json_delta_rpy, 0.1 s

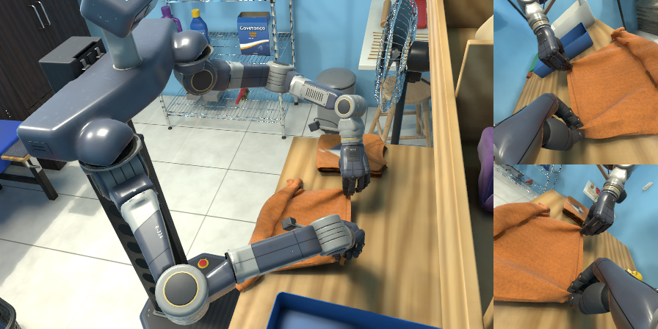R 532 -94 63, 0 0 -100, 16 99 0, 0, tips 14 40 125, 22 52 126, 3 50 126, -12 47 122, -28 49 109. L 526 133 63, 0 0 -100, -23 97 0, 0, tips 16 -39 125, 21 -53 126, 6 -50 126, -13 -47 122, -28 -49 109. Base. Camera 605 -729 922, -30 70 -65, 95 30 -12

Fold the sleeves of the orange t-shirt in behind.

{"right": {"position": {"x": -0.6, "y": -1.6, "z": 13.6}, "rotation": {"roll": 0.1, "pitch": 0.0, "yaw": -0.7}}, "left": {"position": {"x": 0.5, "y": 0.4, "z": 13.0}}}
